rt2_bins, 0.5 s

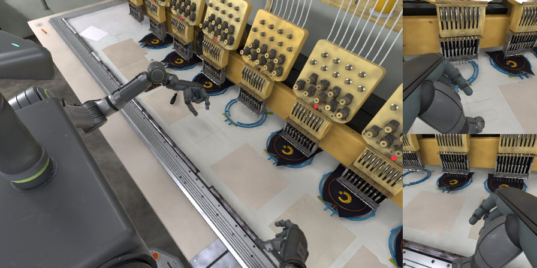R 475 -233 161, 0 60 -80, 100 0 0, 46, tips 18 12 148, 18 99 149, 8 52 88, -11 48 79, -25 46 71. L 630 322 173, 0 -60 -80, -100 0 0, 27, tips 18 -24 148, 18 -87 150, 7 -52 88, -12 -48 79, -26 -47 71. Camera 131 -336 975, 39 52 -76, 80 -60 0

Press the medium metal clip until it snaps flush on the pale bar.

1 128 128 128 128 128 128 151 128 128 128 128 128 128 128 128 128 128 128 128 128 128 128 128 128 128 128 128 128 194 128 128 128 128 128 128 128 128 128 128 128 128 128 128 128
